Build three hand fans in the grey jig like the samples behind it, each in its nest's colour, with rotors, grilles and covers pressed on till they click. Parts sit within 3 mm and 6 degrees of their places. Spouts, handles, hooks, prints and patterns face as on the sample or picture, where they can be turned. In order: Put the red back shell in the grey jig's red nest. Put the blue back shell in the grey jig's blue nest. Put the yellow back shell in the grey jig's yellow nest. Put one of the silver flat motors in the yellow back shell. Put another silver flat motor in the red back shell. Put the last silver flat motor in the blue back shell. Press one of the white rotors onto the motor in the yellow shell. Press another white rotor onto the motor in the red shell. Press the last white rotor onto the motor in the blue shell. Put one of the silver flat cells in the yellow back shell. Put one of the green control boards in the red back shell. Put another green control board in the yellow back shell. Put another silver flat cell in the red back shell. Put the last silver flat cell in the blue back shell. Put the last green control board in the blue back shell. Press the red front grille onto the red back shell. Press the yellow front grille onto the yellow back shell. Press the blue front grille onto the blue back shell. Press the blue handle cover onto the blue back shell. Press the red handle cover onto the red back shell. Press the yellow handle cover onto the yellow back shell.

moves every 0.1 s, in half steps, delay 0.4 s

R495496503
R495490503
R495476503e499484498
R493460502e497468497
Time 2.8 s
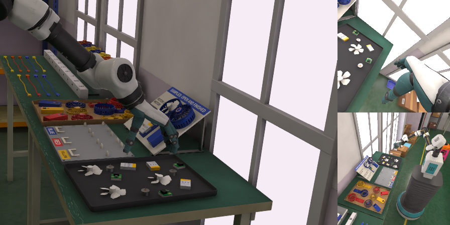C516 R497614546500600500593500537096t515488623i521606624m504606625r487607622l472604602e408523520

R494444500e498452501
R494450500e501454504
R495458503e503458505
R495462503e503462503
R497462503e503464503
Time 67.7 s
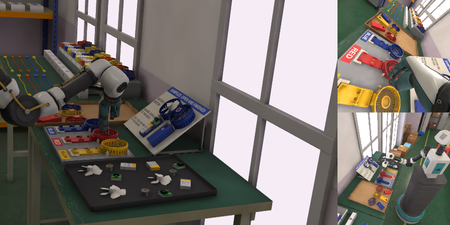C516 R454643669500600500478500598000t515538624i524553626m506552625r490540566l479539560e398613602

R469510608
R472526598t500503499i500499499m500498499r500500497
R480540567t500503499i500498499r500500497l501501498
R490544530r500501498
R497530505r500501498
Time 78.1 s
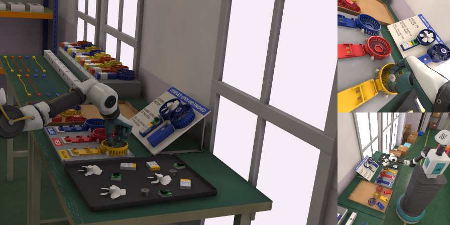C516 R466655654500600500546500589020t515529625i524563625m506563625r490543556l478542551e390619590

R498486499t500495500i500506500m500506500r500498506l501497503
R498464499r500499504l501498505
R507454481r500497504l500499504
R521460446r500499505l500500502
R531474415l500501503
R536486404
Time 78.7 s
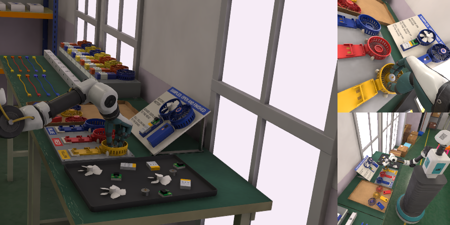C516 R466654653500600500546500589027t515525625i524567626m506568625r490542558l478541552e390619589

R537494400r500500502l500500503
R537496402
R539498403r500500501
R539500403
R539500401l501500501
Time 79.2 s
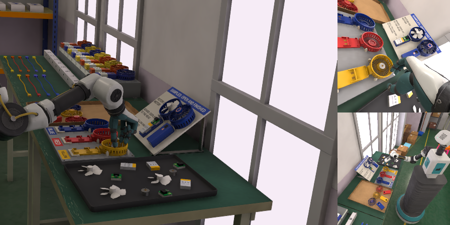C516 R472646639500600500546500589036t515522624i524572625m506572625r490540565l478540557e398613572

R539498401
R539500401
R537500402
R536502404
R538506405
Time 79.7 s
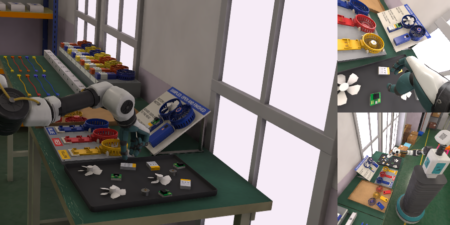C516 R483647613500600500546500589036t515521624i524572625m506572625r490540566l478539559e405597548

R532512420
R522514442
R511514468
R501506488
hold
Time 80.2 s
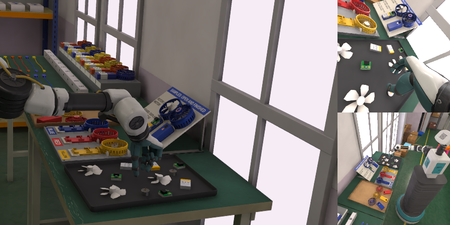C516 R493648587500600500546500589036t515521624i524572625m506572625r490540566l479539560e410583539

hold
hold
hold
hold
hold
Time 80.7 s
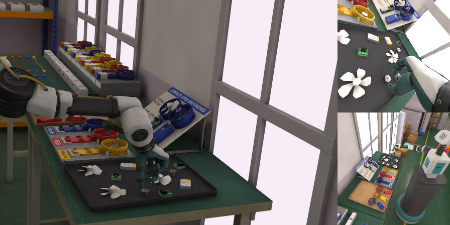C516 R497651578500600500546500589036t515521625i524572625m506572625r490540566l479539560e411583541

R497496503
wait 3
R498504506500498500500
R499514510500496500500
R497522510
R499522504
R498520501
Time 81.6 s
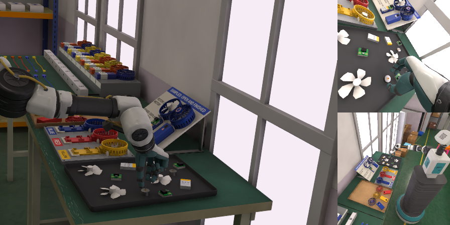C516 R497651578500600500546500589036t515521625i524572625m506572625r490540566l479539560e411583541

R498518501
R496510501
hold
R498496501
hold
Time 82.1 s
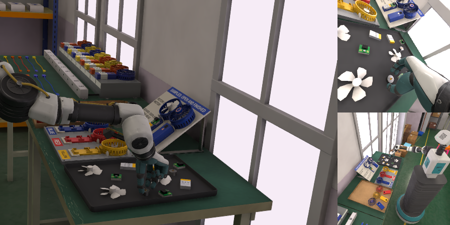C516 R497657580500600500545500590036t515521625i524572625m506572625r490540566l479539560e412588546

hold
Rt500506500i500494500m500495500
hold
Rm500495500
Rt500505500i500494500m500495500
Rt500505500i500494500m500495500
Ri500494500m500495500
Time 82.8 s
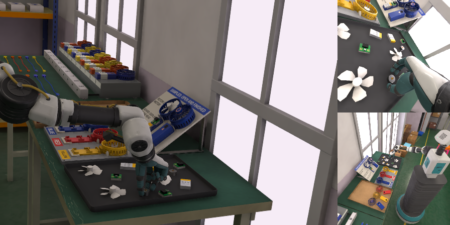C516 R497659580500600500545500589034t515522625i524571626m506571625r490540566l479539560e412589548

Rt500499500i499499500m500495500
Rt501505499i499497499m500499499
Rt501510497i499496498m500498498r500500498l500500498
Rt501512497r500500497
R495484505t501508498l500500497
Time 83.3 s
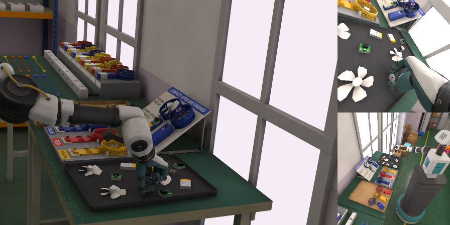C516 R497659580500600500545500589020t515529625i524563626m506564626r490540566l479539560e412589548

R493462511r500500497
R485450533498500499500i499495499m500497499r500500497l500500498
R469452568r500500497l500500498
R456466596t501508498r500500497l500501498
R453476607r500500497l501501498
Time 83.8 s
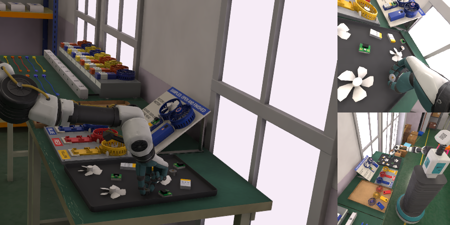C516 R497658580500600500545500589019t515530624i524563625m506564625r490540564l479540558e412589547

R454486610m500496499l500501498
R456488610r500501498l500501498
R454490610l500500498
R454490610t501509498l500501498
R455490608r499501499
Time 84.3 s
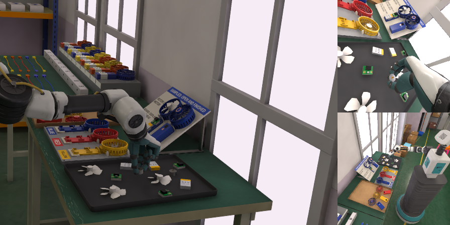C516 R489649597500600499545501589019t515530624i524563626m506564625r491540560l479540554e408589543

R454490610i499494499
R455492608i499494498r499501499
R455492608r500501499
R455492608t501510497
R455490608r500502499
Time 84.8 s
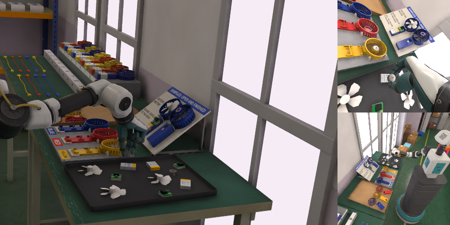C516 R478647626500600499545501589019t515530624i524563626m506563625r490541557l478542551e402606560

R454492610
R455494608
R455498606
R456508602500502500500
R463520583
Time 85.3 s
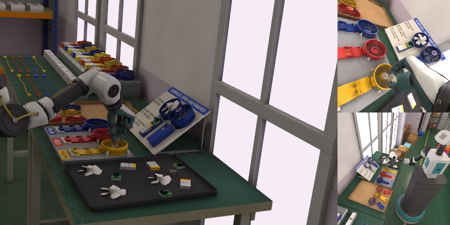C516 R466645653500600499545501589018t515530624i524563625m506563625r490542556l478542551e393618589

R473532553
R487530524
hold
R498502499
hold
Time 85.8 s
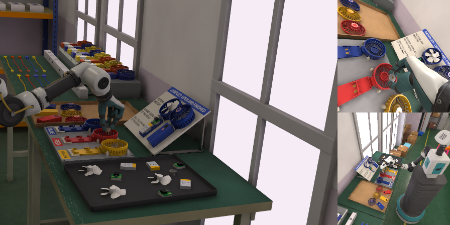C516 R456647680499600499545501589018t515530624i524563625m506563625r490543556l478542551e382617616

hold
hold
hold
hold
hold
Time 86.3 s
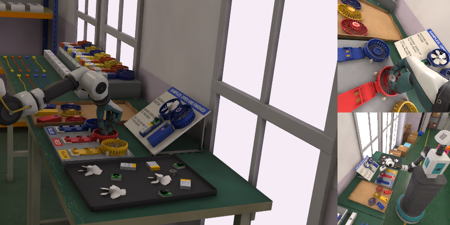C516 R454652683500600499546501589018t515530624i524563625m506563625r490543556l478542551e380617618

hold
R498496499
hold
R498496499
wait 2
R497498495
R498502491502500499500
R498508491
R497512495
R496512499
R498510501
R498504501
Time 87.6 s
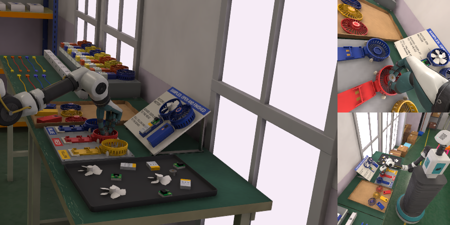C516 R454652682500600500545500589018t515530624i524563625m506563625r490543556l478542551e380618617

hold
hold
R496498499t500505499i500497499m500498499
R497494497t500499500i500499500m500499500
Rt500498500i500502500m500502500
